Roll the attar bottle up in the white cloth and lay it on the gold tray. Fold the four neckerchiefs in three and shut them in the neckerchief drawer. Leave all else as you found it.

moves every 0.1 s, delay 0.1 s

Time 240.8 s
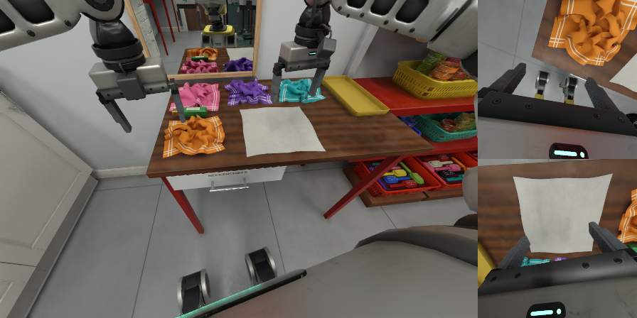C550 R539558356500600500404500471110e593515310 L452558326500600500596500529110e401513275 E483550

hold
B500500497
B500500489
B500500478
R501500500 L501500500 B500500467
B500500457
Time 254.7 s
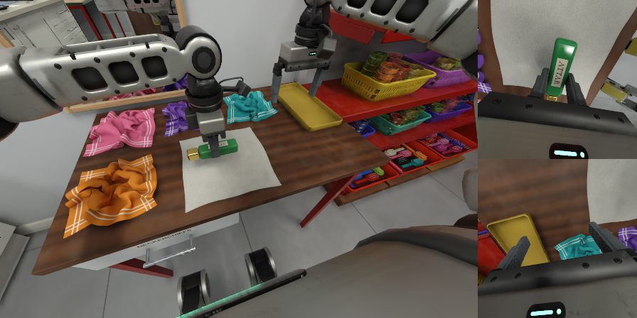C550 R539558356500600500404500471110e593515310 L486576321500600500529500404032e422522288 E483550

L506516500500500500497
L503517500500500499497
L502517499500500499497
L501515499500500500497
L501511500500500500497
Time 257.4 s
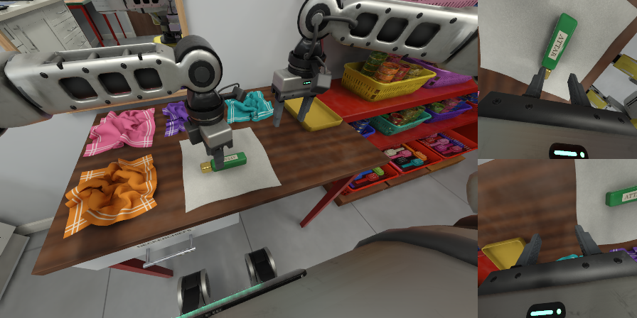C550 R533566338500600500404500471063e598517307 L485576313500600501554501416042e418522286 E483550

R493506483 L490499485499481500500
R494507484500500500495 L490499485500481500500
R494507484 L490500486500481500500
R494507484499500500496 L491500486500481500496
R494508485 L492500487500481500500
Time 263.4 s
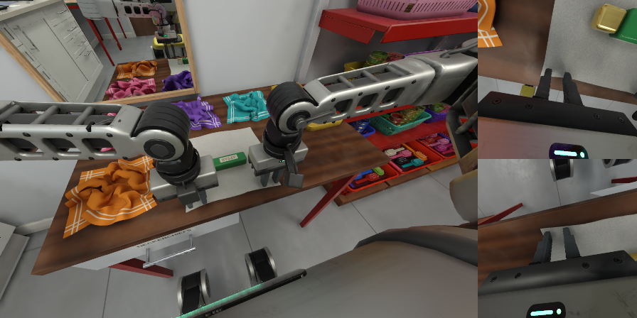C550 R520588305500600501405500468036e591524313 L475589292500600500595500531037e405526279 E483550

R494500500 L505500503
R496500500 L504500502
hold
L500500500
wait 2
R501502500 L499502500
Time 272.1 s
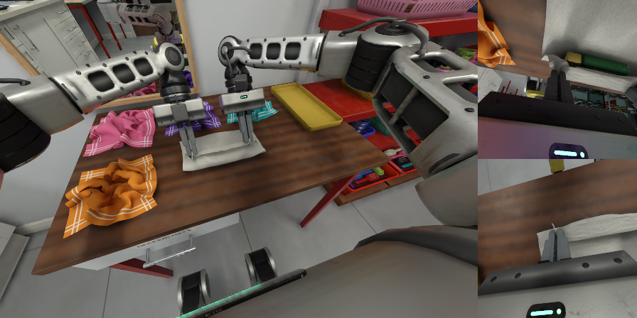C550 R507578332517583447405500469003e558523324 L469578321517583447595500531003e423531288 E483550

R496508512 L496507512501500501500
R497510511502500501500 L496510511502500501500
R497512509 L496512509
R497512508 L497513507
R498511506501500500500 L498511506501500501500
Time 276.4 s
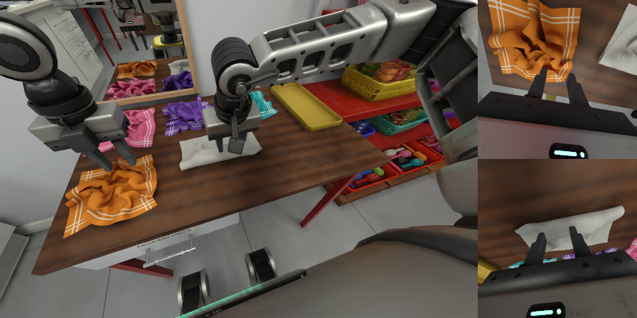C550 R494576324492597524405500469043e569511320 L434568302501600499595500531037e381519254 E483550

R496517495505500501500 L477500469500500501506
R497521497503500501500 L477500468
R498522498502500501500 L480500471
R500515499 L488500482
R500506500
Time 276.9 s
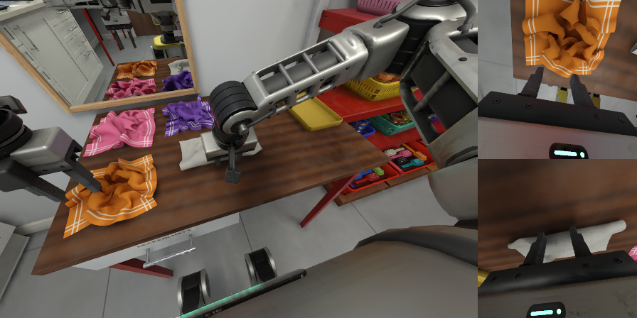C550 R492587321490594532405500469043e565516322 L422568285500600500595500531050e373522232 E483550

hold
hold
R499499504
R498498507
R497497509
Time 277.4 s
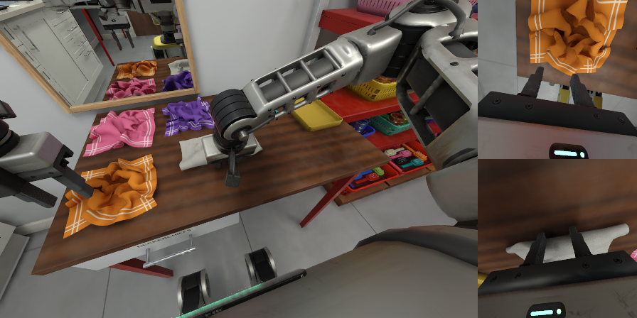C550 R492587322489594532405500469043e565516322 L421568284500600500595500531050e373522232 E483550

R497497509
R497496508
R498494507
R498493506
R498494507
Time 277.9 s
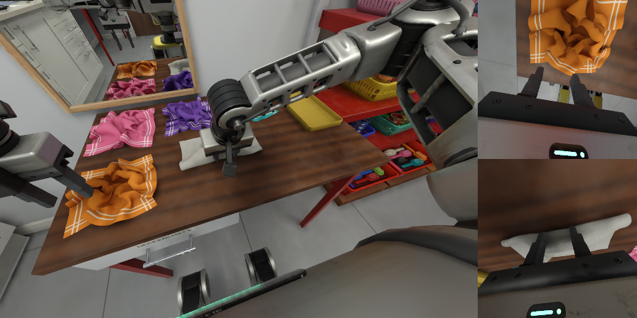C550 R490586326489594532405500469043e565515322 L421568284500600500595500531050e373522232 E483550

R497495508
R497496508
R497497508
R498497508
R497499509
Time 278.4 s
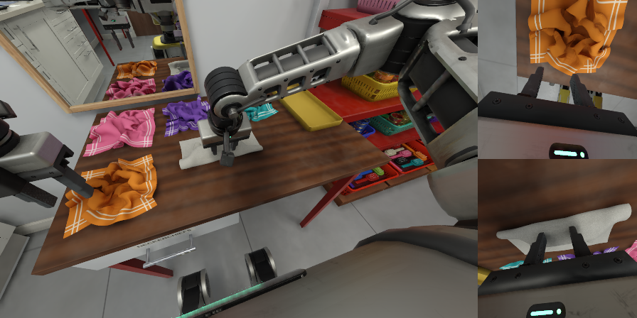C550 R489583330489594532405500469043e564514322 L421568284500600500595500531050e373522232 E483550

R497500509
R497501508e498497500
R498500508
R498500505
hold
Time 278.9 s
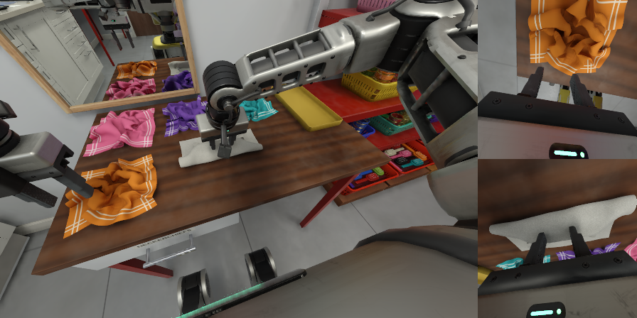C550 R488583335489594532405500469043e563514322 L421568285500600500595500531050e373522232 E483550

hold
hold
R502495496
R503490492
R505493487
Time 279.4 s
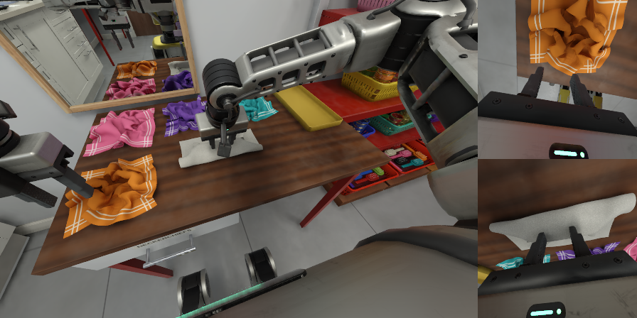C550 R488581333489594532405500469043e563513322 L421568284500600500595500531050e373522232 E483550

R506501483
R505508485
R503512490
R502515494
R501516498
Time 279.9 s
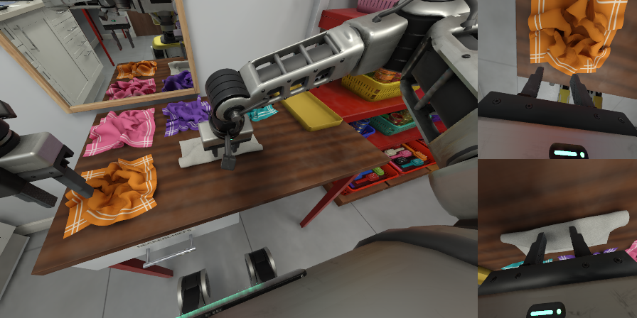C550 R490585327489594532405500469043e564514322 L421568284500600500595500531050e373522232 E483550

R500511501
R499504504
R498500506
R497498508
R496497509
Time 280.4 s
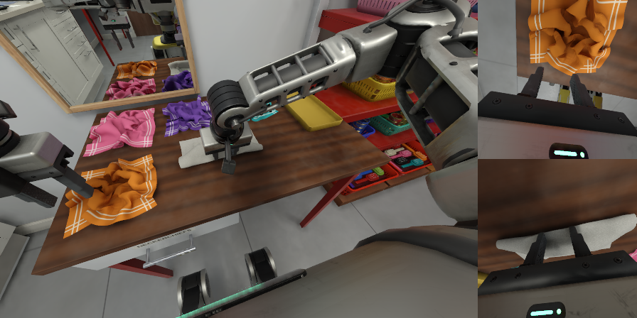C550 R490587328489594532405500469043e564516322 L421568284500600500595500531050e373522232 E483550

R497497510
R497496508
R498494507
R498494506
R498494507
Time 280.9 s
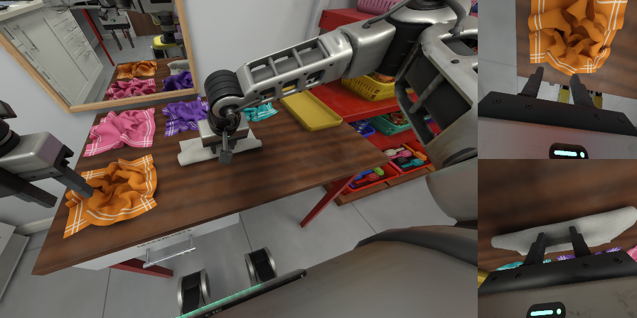C550 R488585333489594532405500469043e564515322 L421568284500600500595500531050e373522232 E483550

R497495507
R497495507
R497496508
R498497508
R498499508
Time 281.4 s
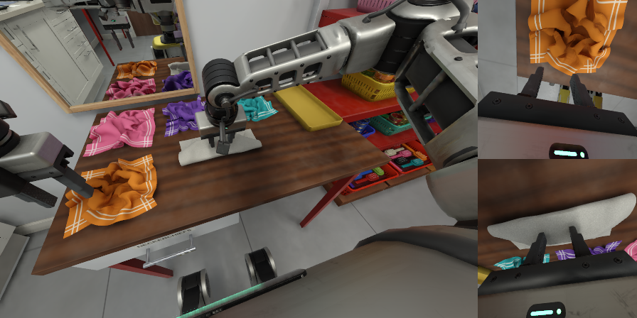C550 R487582337489594532405500469043e563514322 L421568284500600500595500531050e373522232 E483550

R497499508
R497500509
R497500509
R497501508
R497500507
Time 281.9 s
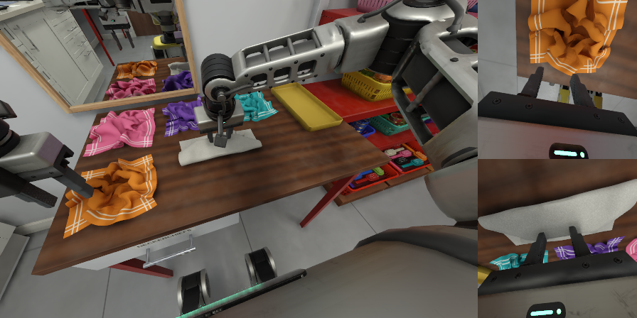C550 R485582341489594532405500469043e561515323 L421568284500600500595500531050e373522232 E483550

hold
R500500502
hold
R500500500
hold
R500499500
R499496502
R498495505
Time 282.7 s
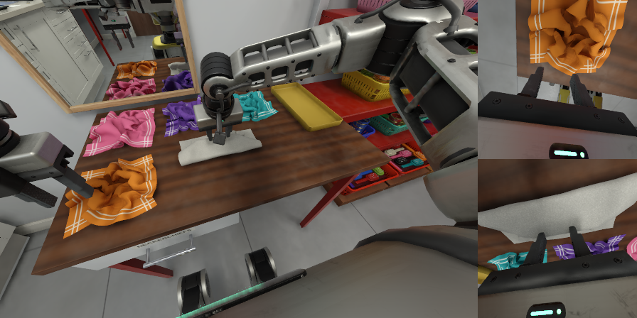C550 R485582343489594532405500469043e561515323 L421568284500600500595500531050e373522232 E483550

R497498508
R497502509
R498504505
R500504501
R501503499
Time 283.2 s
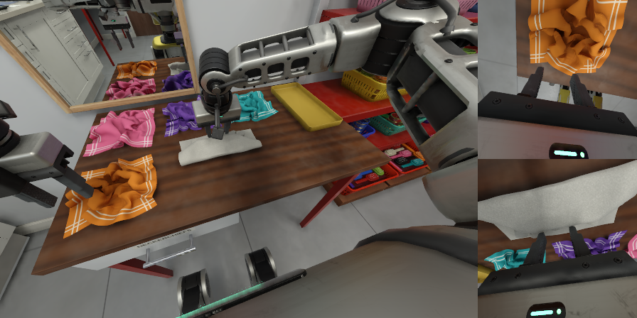C550 R484582346489594532405500469043e560516323 L421568284500600500595500531050e373522232 E483550

R501501497
R502500496
R502500494
R502500493
R503500492
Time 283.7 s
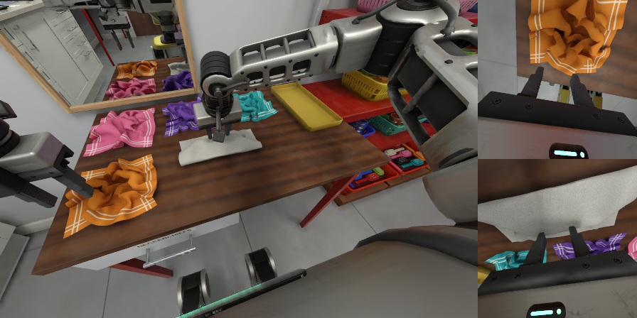C550 R484583344489594532405500469043e561515323 L421568284500600500595500531050e373522232 E483550

R503500492
R503500491
R503500492
R503501492
R503502492e501496499
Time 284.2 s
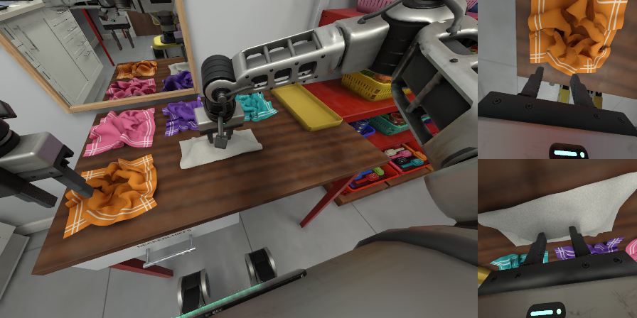C550 R486583340489594532405500469043e562515323 L421568284500600500595500531050e373522232 E483550

R503503491
R502503492
R502501494
R502498496497502500500
R501492497493505499500
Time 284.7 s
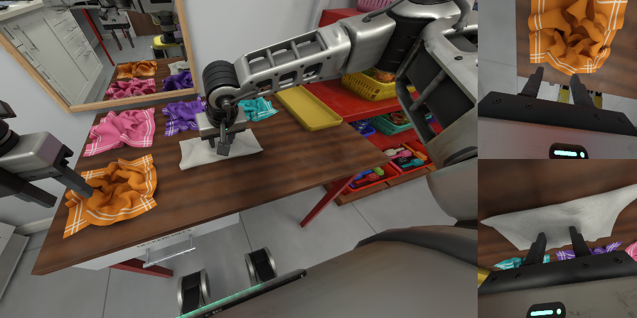C550 R487583335490594532405500469043e563514322 L421568284500600500595500531050e373522232 E483550

R500485497488508498500
R500482498485509497500
R500483499486509497500
R500486499489507498500
R500493499494504499500
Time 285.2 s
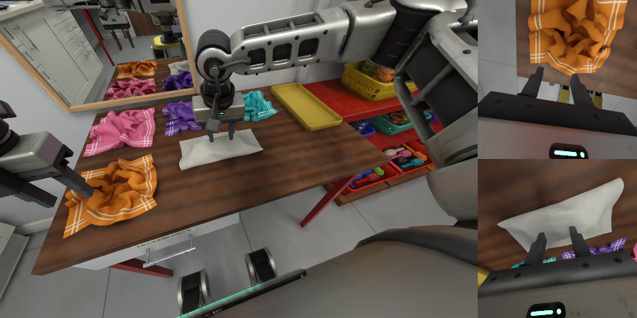C550 R488576334497599511401499483043e561512322 L421568284500600500595500531050e373522232 E483550

hold
hold
hold
R500500500500504500500
R500500501499508500503
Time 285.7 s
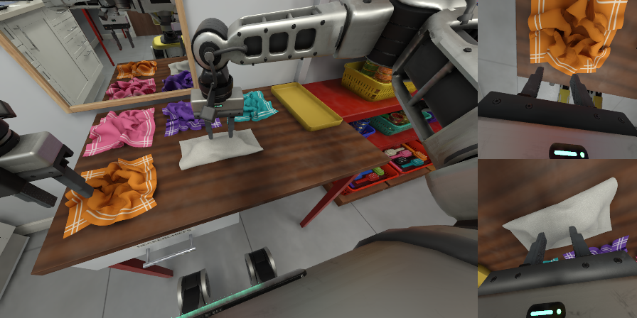C550 R487574334497600508401498486043e560512322 L421568284500600500595500531050e373522232 E483550

R499501502499511501500
R499501502499513501500
R499501502499515501500
R499500503499515501503
R499501503499516501500
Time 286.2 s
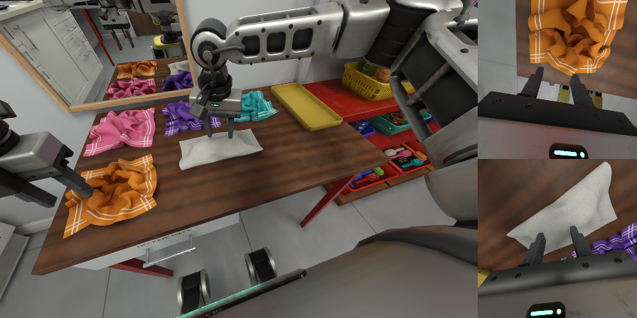C550 R487575335498600507401497510049e560512322 L421568284500600500595500531050e373522232 E483550

R498501502498517500500
R498501502498518500500
R498500503499518501503
R499501503499518501500
R499501503498519501500e497497500
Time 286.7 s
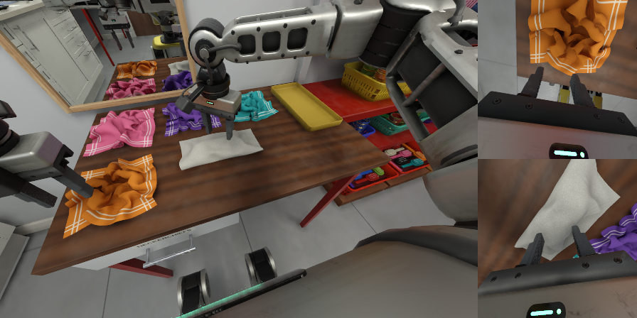C550 R486575337498600505409496541052e558512322 L421568284500600500595500531050e373522232 E483550

R499501502498519500500
R498500503499518500503
R498501503499518500500
R499501503499518500500
R499501502499517500500
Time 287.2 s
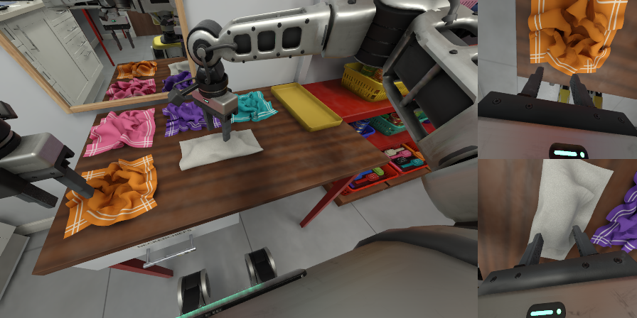C550 R485576338499600502428498569055e556512323 L421569284500600500595500531050e373522232 E483550

R498501502499516500503
R498502502499515500500
R499502502499514500500
R499501502499513500500
R499501502500511500500
